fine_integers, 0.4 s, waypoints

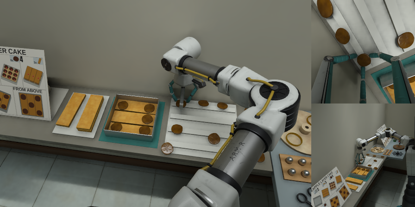R 678 -236 820, 3 0 -100, -46 89 -2, 47, tips 0 -29 199, 26 15 199, -26 14 199. Base. Camera 8 -210 1610, 64 9 -77, 11 -99 -2
67804,-23631,82034,-7377,30210,-173,4654,0,-2939,19925,2595,1456,19913,-2611,1448,19910,0,0,0

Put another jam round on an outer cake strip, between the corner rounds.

67869,-23665,82473,-7382,30208,-172,2844,0,-2561,19827,2024,1181,19814,-2063,1147,19811,-3,-1,0
